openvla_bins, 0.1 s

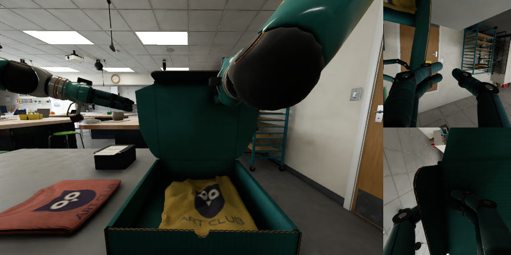R 81 -117 351, 1 -28 96, 0 96 28, 22, tips 0 -24 147, 12 15 147, -12 15 147. L -211 -73 420, 84 19 50, -49 -12 87, 16, tips 0 17 146, 12 -16 146, -12 -16 146. Base. Head -3 8. Camera 240, 0 -99 -14

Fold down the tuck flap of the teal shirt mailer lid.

128 123 125 126 128 128 24 128 128 128 128 128 128 128 128 128 128 128 128 128 128 128 32 128 128 128 128 128 128 128 128 128 128 128 128 128 128
